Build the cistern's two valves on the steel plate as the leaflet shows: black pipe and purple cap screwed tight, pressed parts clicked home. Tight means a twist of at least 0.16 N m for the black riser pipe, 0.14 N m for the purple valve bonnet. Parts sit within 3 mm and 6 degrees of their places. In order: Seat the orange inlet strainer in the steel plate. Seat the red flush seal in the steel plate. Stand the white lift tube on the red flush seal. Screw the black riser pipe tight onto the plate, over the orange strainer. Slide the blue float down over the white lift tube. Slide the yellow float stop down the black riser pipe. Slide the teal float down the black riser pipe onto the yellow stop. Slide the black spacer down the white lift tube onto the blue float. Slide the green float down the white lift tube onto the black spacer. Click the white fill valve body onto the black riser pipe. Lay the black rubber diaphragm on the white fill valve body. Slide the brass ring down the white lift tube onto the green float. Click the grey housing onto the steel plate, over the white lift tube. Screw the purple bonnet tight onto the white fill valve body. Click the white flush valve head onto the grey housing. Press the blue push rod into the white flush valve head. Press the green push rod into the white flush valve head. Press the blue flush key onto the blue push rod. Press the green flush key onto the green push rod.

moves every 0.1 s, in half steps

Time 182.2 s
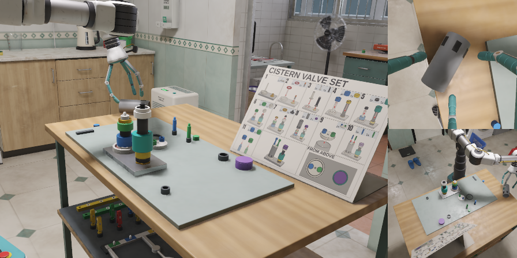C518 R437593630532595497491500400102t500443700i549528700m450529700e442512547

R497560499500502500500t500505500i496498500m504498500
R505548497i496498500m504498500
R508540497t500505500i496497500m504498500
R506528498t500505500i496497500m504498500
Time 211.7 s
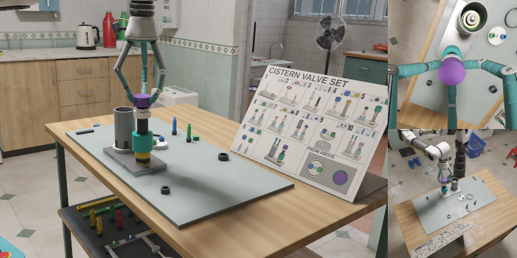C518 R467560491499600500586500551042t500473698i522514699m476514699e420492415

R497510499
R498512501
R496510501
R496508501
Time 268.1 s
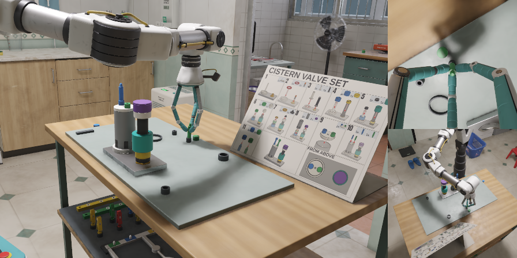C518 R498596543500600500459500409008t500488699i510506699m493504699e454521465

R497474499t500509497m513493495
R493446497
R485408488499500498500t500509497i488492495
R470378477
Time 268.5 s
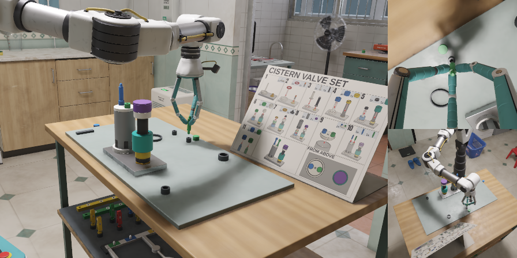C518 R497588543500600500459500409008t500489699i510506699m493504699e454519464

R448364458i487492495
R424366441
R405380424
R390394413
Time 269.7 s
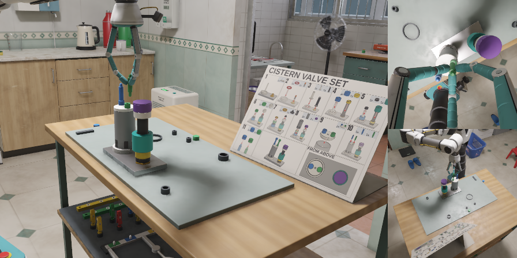C518 R455552508501600500459500409008t500489699i510506699m493504699e430489424

R487518492499500503500e485494486
Re493496493
R497502499
hold
hold
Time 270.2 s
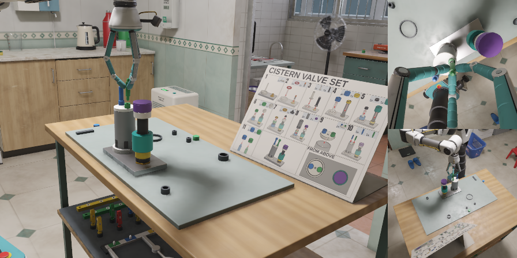C518 R454554507500600500459500409008t500489699i510506699m493504699e429488423

hold
hold
R497498502
hold
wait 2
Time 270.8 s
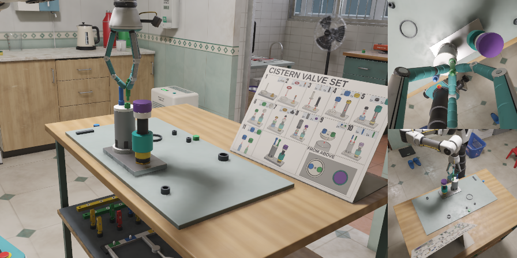C518 R454555508500600500459500409008t500489699i510506699m493504699e429488423

hold
R496500501501500497500
R491502501500500493500
R490506500502500492500
R491506501
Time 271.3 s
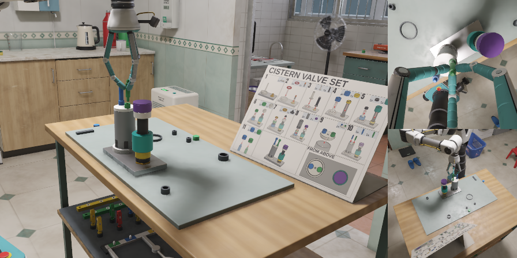C518 R454556508503600500459501409008t500489699i510506699m493504699e429488422

R493508500
R497510502
R497510499
R497510499t500510496
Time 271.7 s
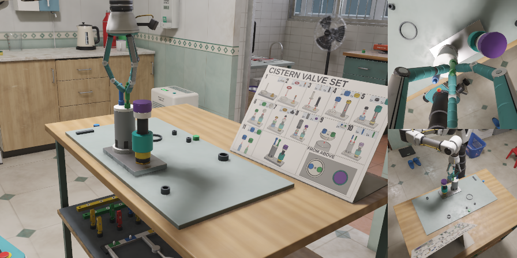C518 R454557508504600500460502409008t500489699i510506699m493504699e428487422

R497508499
R496510501
R496510501
R496510501
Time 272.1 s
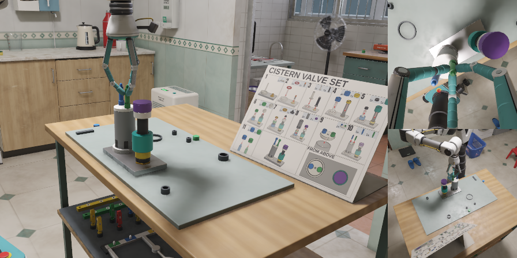C518 R454559508504600500460502409007t500489698i510506699m493504699e428487422

R497506499
hold
R498498501
hold
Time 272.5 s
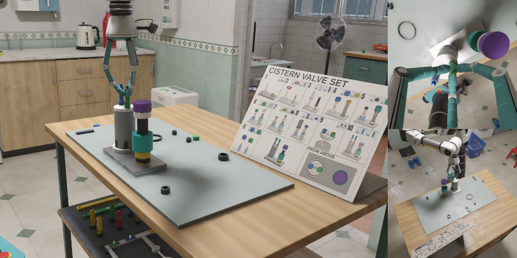C518 R454560508504600500460502409007t500489698i510506699m493504699e428487422

hold
hold
R497498499
hold
Rt500513496i482488492m518489492
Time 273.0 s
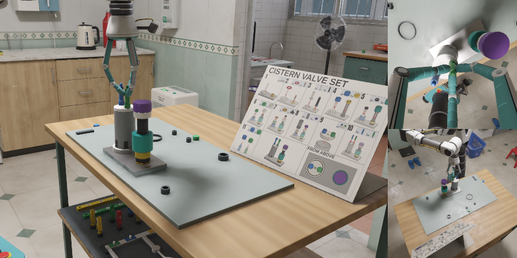C518 R454560508504600500460502409007t500489698i510506699m493504699e428487422

R498502501t500518493i476485488m524486488
R498506501i475485488
R498510501
R498512501i475484488
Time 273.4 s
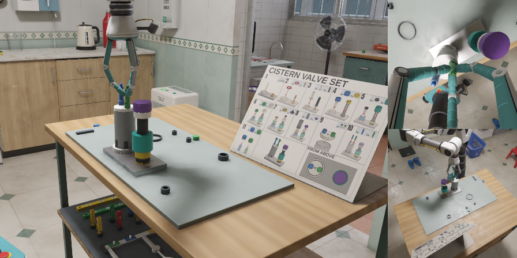C518 R454560508504600500460502409006t500490698i510506699m494503699e428487422

R498514501
R498518501
R498520501
R500498500
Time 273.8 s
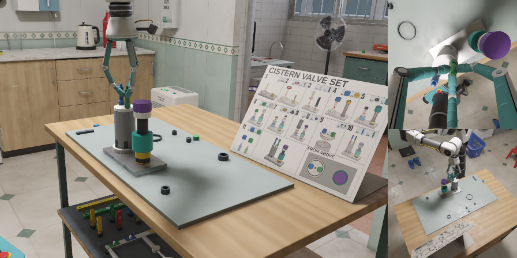C518 R453560508504600500459502409006t500490698i510506698m494503698e428487422

R500498500t500518493i476485489m524486488
hold
hold
hold
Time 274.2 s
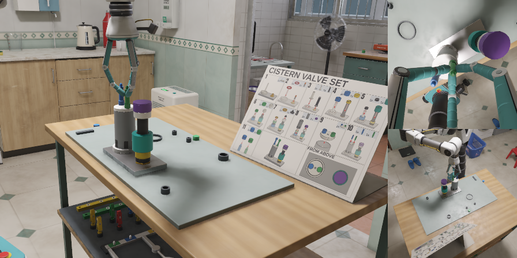C518 R454560508504600500460502409006t500490698i510506698m494503699e428487422

hold
R498496501
R498492501
hold
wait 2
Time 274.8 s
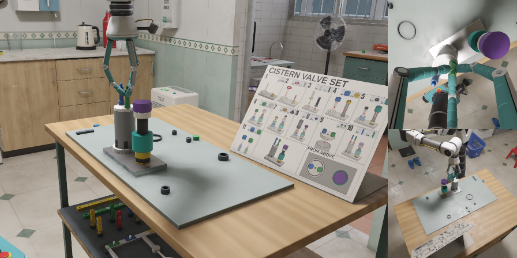C518 R454560508504600500460502409006t500490698i510506699m494503699e428487422

Rt500509497i488492495m513493494
Rt500499500i499500500m500500501
Ri501500500m499500500
Rt500499500i501501500m499500500
R497494499t500499500i502500500m499500499
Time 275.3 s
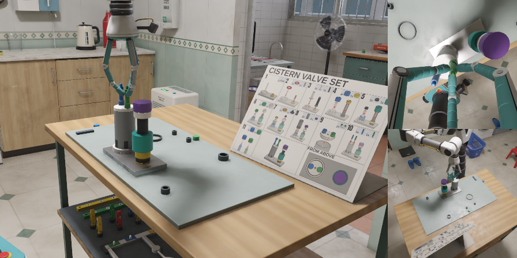C518 R454559508504600500460502409011t500488698i511508699m491505700e428487422

R497488499t500498500i502501500m499501499
R497470499t500491500i507504500m489507499
R494450502t500489501i508504500m488507500
R489434512499496498500
